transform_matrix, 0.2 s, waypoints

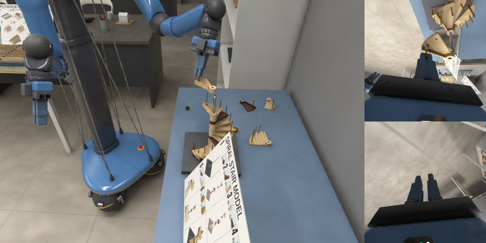R 396 -441 1059, 25 -43 -87, 96 -1 28, 16. L 646 48 1101, 8 -50 -86, 99 16 0, 3. Base. Camera 1129 -614 1544, -50 59 -64, 77 64 -2
right matrix: 0.134 0.959 0.252 0.396 0.902 -0.012 -0.432 -0.441 -0.411 0.285 -0.866 1.059; gripper: 0.016
left matrix: -0.139 0.987 0.078 0.646 0.854 0.159 -0.496 0.048 -0.502 -0.003 -0.865 1.101; gripper: 0.003
base: 0.000 0.000 0.000

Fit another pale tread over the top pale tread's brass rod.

left matrix: -0.138 0.987 0.081 0.657 0.854 0.160 -0.495 0.048 -0.502 0.000 -0.865 1.097; gripper: 0.000
